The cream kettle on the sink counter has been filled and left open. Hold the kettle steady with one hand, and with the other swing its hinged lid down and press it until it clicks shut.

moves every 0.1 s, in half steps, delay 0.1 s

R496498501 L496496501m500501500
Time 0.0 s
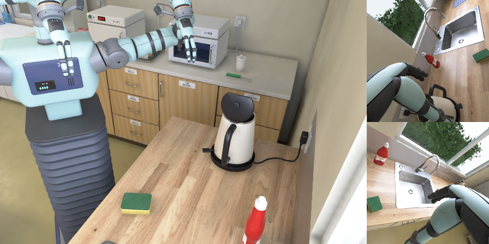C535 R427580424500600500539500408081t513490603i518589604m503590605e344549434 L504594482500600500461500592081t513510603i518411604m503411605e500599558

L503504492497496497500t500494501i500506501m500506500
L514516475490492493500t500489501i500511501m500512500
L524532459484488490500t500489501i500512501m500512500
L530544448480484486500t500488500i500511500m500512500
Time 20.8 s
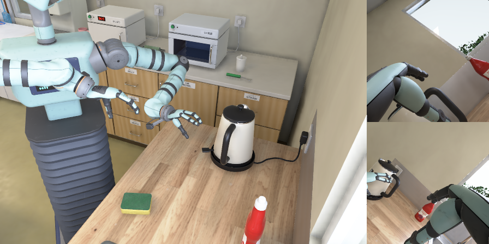C535 R458620429543590501588458478081t513490603i518585605m503589605e348580412 L512657458569549446463587531081t512510603i518412605m504410606e498637558

hold
hold
hold
hold
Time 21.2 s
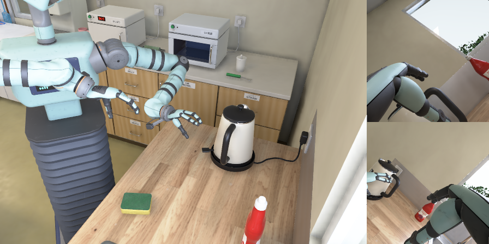C535 R458620429543590501588458478081t513490603i518585605m503589605e348580412 L512657458569549446463587531081t512510603i518412605m504410606e498637558

done
